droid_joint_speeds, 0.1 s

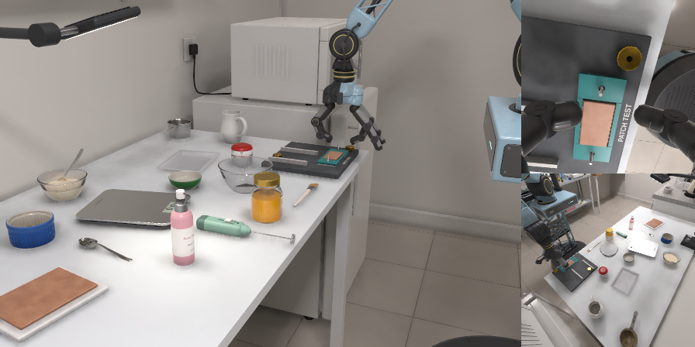R joints 62 43 35 117 137 -34 2, 536 -313 61, -1 1 -100, -100 -4 1, 50, tips 0 -37 160, 30 113 166, 0 36 163, -30 110 168. Torso joints 481. Camera 264 1147 492, 32 -89 -34, -94 -34 0

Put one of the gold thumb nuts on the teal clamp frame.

[0.39, 0.06, 0.17, -0.11, -0.10, -0.15, -0.73, 0.66, 0.000, -0.007, 0.010, 0.000, 0.012, -0.010, 0.000, 0.000, 0.000, 0.000, 0.030, -0.022, 0.000]
